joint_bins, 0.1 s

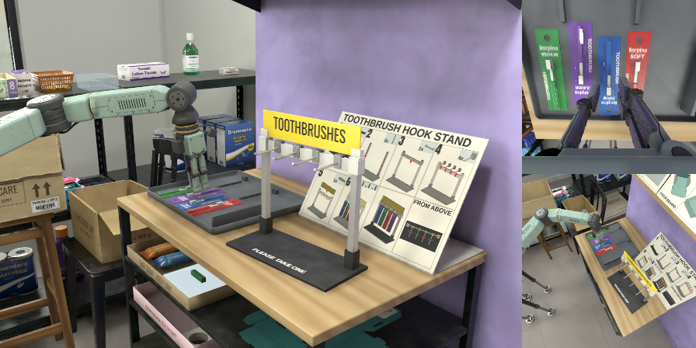R joints -42 100 85 80 87 91 -46, 846 15 908, 14 2 -99, 12 -99 0, 30. Torso joints 618. Base. Camera 304 -1253 1350, 49 82 -29, 86 -51 0

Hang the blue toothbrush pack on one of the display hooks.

128 126 130 129 130 126 128 64 128 128 128 128
